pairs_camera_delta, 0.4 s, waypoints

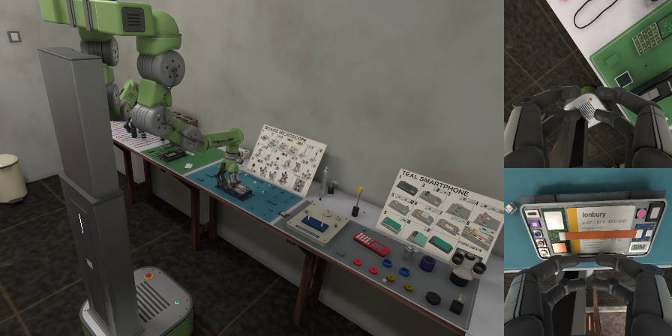R -126 94 1515, -17 93 33, 76 34 -56, 19, tips 19 -18 131, 18 18 131, -18 12 128, -18 -11 128. L -661 -202 1788, -7 89 44, 97 -4 25, 19, tips 19 17 131, 18 -17 131, -18 -17 131, -18 17 131. Base. Camera 807, 7 -89 -45

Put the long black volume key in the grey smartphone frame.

R: position x=-1 y=+5 z=+2 rotation rx=+0.1 ry=+0.0 rz=+0.0 grip=-14 thumb thumb_x=+0 thumb_y=+5 thumb_z=-2 index index_x=+0 index_y=-7 index_z=-3 middle middle_x=+0 middle_y=-1 middle_z=+0 ring ring_x=+0 ring_y=+0 ring_z=+0 | L: position x=-1 y=+0 z=+0 grip=-1 thumb thumb_x=+0 thumb_y=-1 thumb_z=+1 index index_x=+0 index_y=+1 index_z=+0 middle middle_x=+0 middle_y=+1 middle_z=+0 ring ring_x=+0 ring_y=+0 ring_z=+0 | base forward=+0 left=+0 turn_left=+0.0
